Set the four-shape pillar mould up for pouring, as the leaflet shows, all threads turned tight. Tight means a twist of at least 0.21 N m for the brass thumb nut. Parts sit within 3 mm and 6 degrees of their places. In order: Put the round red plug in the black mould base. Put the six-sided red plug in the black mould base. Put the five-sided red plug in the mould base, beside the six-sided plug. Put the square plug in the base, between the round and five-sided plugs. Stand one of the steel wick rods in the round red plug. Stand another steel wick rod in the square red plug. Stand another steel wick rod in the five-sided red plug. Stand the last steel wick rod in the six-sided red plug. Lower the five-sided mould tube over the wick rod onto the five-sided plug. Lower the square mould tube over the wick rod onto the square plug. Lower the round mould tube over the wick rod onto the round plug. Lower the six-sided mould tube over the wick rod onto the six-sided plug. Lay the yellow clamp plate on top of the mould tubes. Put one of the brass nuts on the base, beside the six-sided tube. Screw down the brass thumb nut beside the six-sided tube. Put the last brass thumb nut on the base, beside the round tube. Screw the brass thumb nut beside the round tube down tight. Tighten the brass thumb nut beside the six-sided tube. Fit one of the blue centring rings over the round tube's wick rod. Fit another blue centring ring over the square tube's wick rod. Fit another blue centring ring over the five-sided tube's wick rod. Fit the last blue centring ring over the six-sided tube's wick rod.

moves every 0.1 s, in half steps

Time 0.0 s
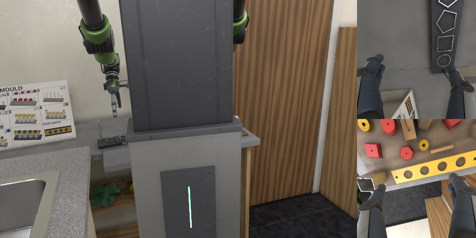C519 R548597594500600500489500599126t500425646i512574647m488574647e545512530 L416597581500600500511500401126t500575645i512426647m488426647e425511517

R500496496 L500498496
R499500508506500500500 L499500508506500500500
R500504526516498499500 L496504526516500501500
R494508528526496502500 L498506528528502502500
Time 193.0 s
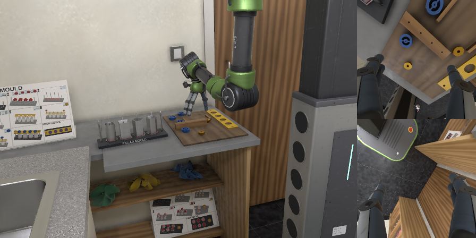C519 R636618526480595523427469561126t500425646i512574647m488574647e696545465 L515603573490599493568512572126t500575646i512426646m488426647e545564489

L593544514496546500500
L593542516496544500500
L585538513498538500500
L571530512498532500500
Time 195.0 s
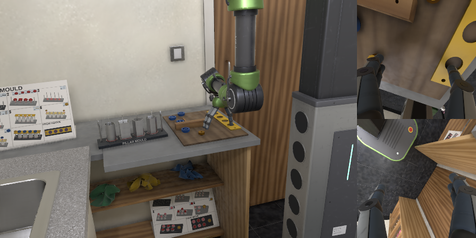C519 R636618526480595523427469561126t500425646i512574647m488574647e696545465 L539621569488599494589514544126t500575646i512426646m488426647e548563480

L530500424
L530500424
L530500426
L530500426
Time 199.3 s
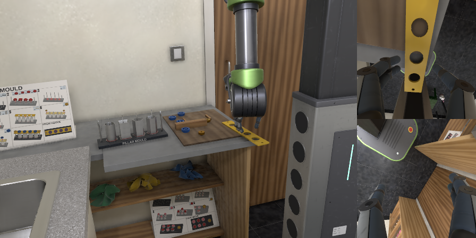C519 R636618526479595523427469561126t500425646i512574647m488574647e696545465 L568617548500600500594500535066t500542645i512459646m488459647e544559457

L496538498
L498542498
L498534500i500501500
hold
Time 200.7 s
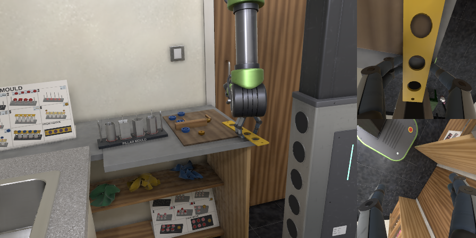C519 R636618526479595523427469561126t500425646i512574647m488574647e696545465 L568625548500600500594500535054t500536645i512466647m488466647e544559457

Lt500487497i500510498m500509498
Lt500477494i500515496m500515497
Lt500475493i500518496m500518496
Lt500475493i500520495m500519496
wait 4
L498488500
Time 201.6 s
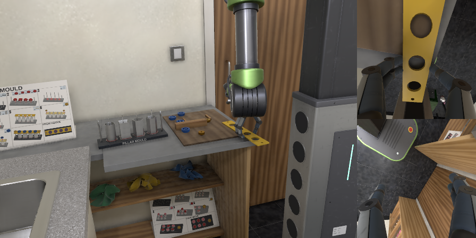C519 R636618526479595523427469561126t500425646i512574647m488574647e696545465 L568625548500600500594500534050t500534645i512467647m488467646e544559457

L498466500
L488444501500496498500
L470432504500486498500
L447422510500474498500
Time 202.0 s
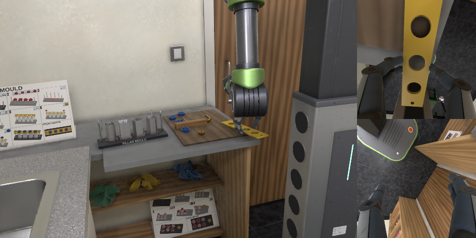C519 R636618526479595523427469561126t500425646i512574647m488574647e696545465 L566618548500600500593499536050t500534645i512467647m488466646e545559456

L427414514498464498500
L410410515498458500500
L399414514498456500500
L391424513500454500500
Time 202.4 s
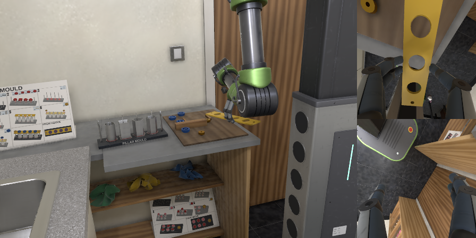C519 R636618526479595523427469561126t500425646i512574647m488574647e696545465 L553604551502600500583499556050t500534645i512467647m488466646e551559457

L387438511498454502500
L383452508498454504500
L377464506498454506500
L373472504498454506500
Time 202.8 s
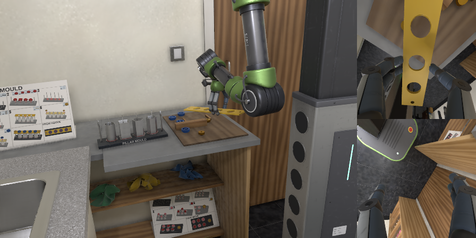C519 R636618526479595523427469561126t500425646i512574647m488574647e696545465 L534595552502600499566499575050t500534645i512467647m488466646e557560463

L371476501498454506500
L371478501498454506500
L373482502498454506500
L373484502498454504500
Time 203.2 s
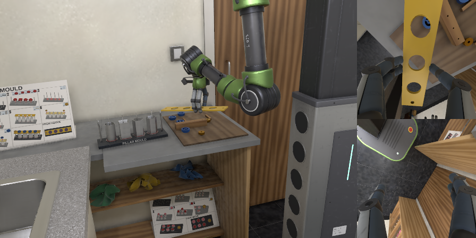C519 R636618526479595523427469561126t500425646i512574647m488574647e696545465 L514592552500600498544502590050t500534645i512467647m488466646e557562473

L374488500500454504500
L376488500500454504500
L376492496502454504500
L376494492502454504500
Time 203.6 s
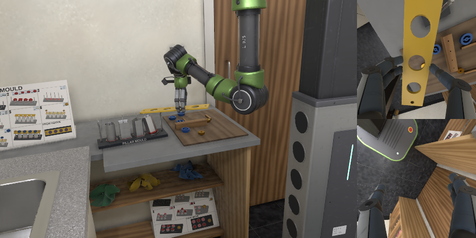C519 R636618526480595523427469561126t500425646i512574647m488574647e696545465 L493590552500600498520502598050t500534645i512467647m488466646e550563482

L377498488502454502500
L375500482502454502500
L373502478502454502500
L376504474502456502500
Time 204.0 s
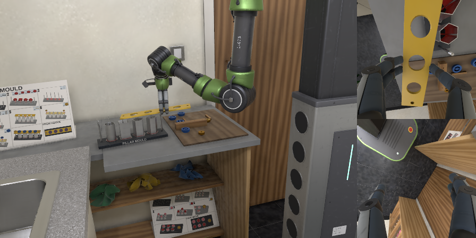C519 R636618526480595523427469561126t500425646i512574647m488574647e696545465 L473590550500600499494501600050t500534645i512467647m488466646e542563489

L384504474502458502500
L402504476502464502500
L419502479502470502500
L445500485500480502500
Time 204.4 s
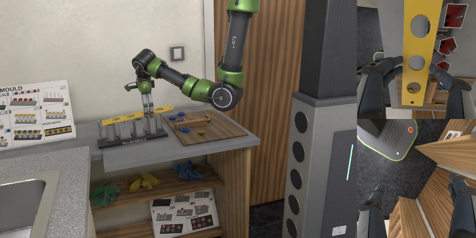C519 R636618526480595523427469561126t500425646i512574647m488574647e696545465 L456591546500600500473500596050t500534645i512467647m488466646e534562492

L469498491
hold
L498498498
hold
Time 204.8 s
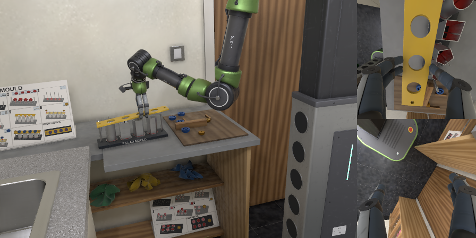C519 R636618526480595523427469561126t500425646i512574647m488574647e696545465 L452591545500600500468500595050t500534645i512467647m488466646e531562493

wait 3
L502496500
hold
hold
L497496518500500504500
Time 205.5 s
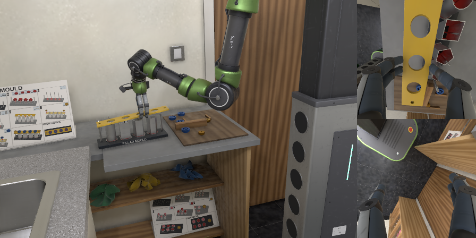C519 R636618526480595523427469561126t500425646i512574647m488574647e696545465 L452591545500600499468500595050t500534645i512467647m488466646e531562493

L489496537498500506500
L483496555497500508500
L481496563497500508500
L481498565497498510500
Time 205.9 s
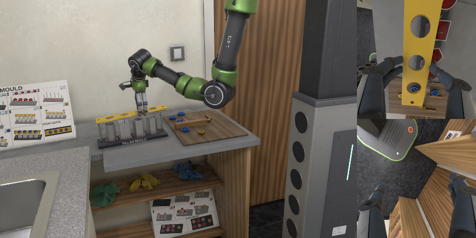C519 R636618526480595523427469561126t500425646i512574647m488574647e696545465 L449591554496600498468501595050t500534645i512467647m488466646e528561496

L481498563497498510500
L483498555497498508500
L486496545498500506500
L492496529
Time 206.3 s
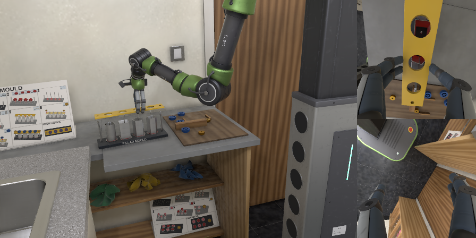C519 R636618526480595523427469561126t500425646i512574647m488574647e696545465 L446591562493600496467501594050t500534645i512467647m488466646e524560501

L497496514500500504500
hold
L502496498
hold
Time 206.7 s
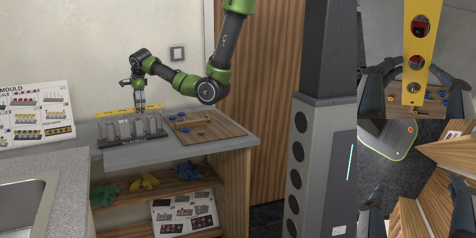C519 R636618526480595523427469561126t500425646i512574647m488574647e696545465 L445591564491600496467501594050t500534645i512467647m488466646e524559502

hold
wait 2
L502502498
L502506498
L502510498
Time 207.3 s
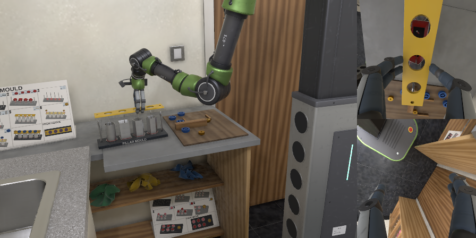C519 R636618526480595523427469561126t500425646i512574647m488574647e696545465 L445592564491600496467501594050t500534645i512467647m488466646e524559502

L502512498
L502512498
L502512498
L500512498
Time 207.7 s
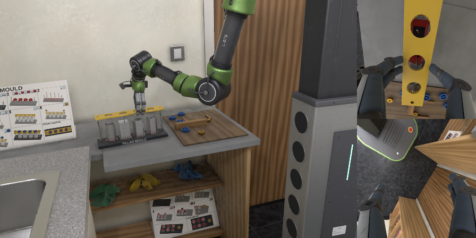C519 R636618526480595523427469561126t500425646i512574647m488574647e696545465 L445594564491600496467501594050t500534645i512467647m488466646e525560501

L500512498
L500512498
L502512498
L502512498
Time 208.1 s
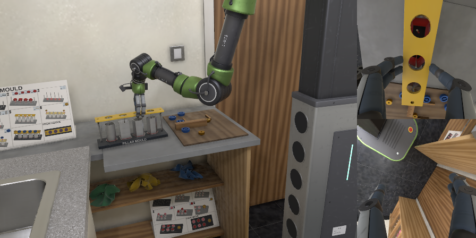C519 R636618526480595523427469561126t500425646i512574647m488574647e696545465 L445596564491600496467501594050t500534645i512467647m488466646e525560501

L502512500
L502512500
L502512498
L502512498
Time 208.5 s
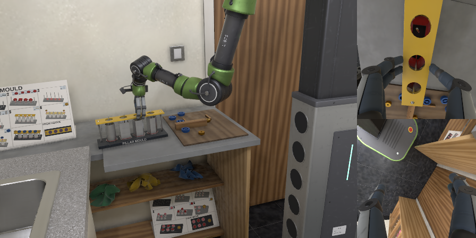C519 R636618526480595523427469561126t500425646i512574647m488574647e696545465 L445599564491600496467501594050t500534645i512467647m488466646e525560501

L502512498
L500512498
L502512498
hold
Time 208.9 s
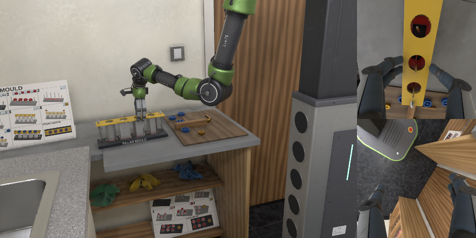C519 R636618526480595523427469561126t500425646i512574647m488574647e696545465 L445602564491600496467501594050t500534645i512467647m488466646e526560501

L502502498
Lt500477494m500520495
hold
hold
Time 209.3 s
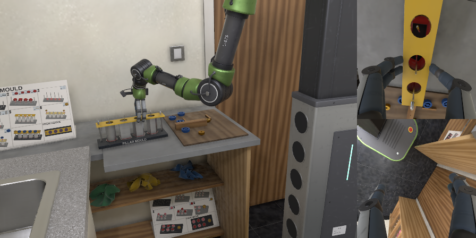C519 R636618526480595523427469561126t500425646i512574647m488574647e696545465 L445602564491600496467501594050t500534645i512467647m488467646e526560500

L500498498500500500500t500488498i500510498m500510498
Lt500499500i500500501m500500501
Lt500501500i500498500m500498500
Lt500502500i500497500m500497500
Lt500503500i500497500m500497500
Lt500505500i500495500m500496500
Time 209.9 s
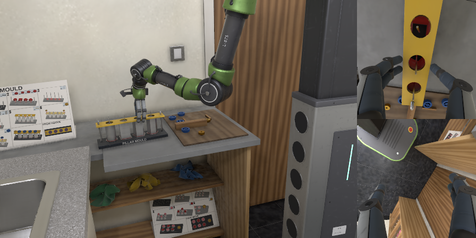C519 R636618526480595523427469561126t500425646i512574647m488574647e696545465 L445602564491600496467501594057t500537645i512463647m488463647e526560501

Lt500505500
Lt500503500
Li500499499
hold
L502484500
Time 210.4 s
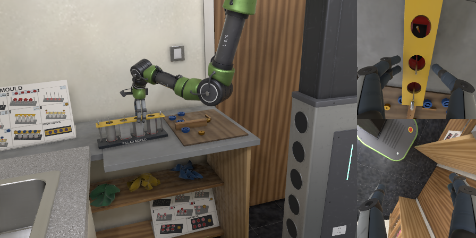C519 R636618526480595523427469561126t500425646i512574647m488574647e696545465 L445602564491600496467501594064t500541645i512460646m488461647e526560500

L502460500
L504444500500506500500
L510446503500518500500
L515456507498530498500
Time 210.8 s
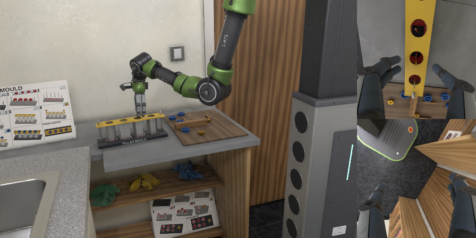C519 R636618526480595523427469561126t500425646i512574647m488574647e696545465 L446595564491600496472501596064t500541645i512460646m488461647e525560501

L521464510498540498500
L525466512496546498500
L529470514496548498500
L533472517496548498500
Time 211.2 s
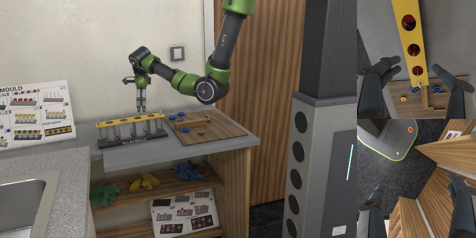C519 R636618526480595523427469561126t500425646i512574647m488574647e696545465 L450590567491600497497503600064t500541645i512460646m488461647e523559503

L539476517498548498500
L535484513498540498500
L523490508500526498500
hold
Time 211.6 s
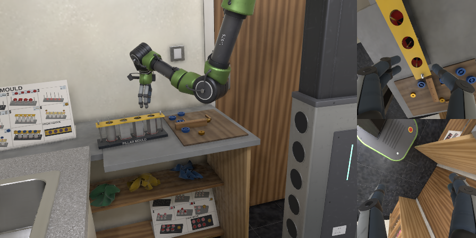C519 R636618526480595523427469561126t500425646i512574647m488574647e696545465 L455587569491600498518504598064t500541645i512460646m488461647e522559504

hold
hold
hold
L522498506498516498500t500492500i500508500m500508500
L541496513498530498500t500497500i500502500m500502500
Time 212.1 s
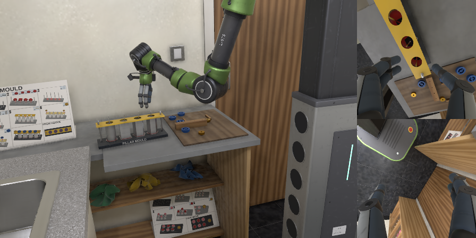C519 R636618526480595523427469561126t500425646i512574647m488574647e696545465 L455587569492600498520504598061t500540645i512461646m488462647e522558504

L558496521498544496500t500490499i500508499m500508499
L564496523498548496500t500495500i500505500m500505500
L564498523498548496500
L566502526499548494500t500497501i500504501m500504501
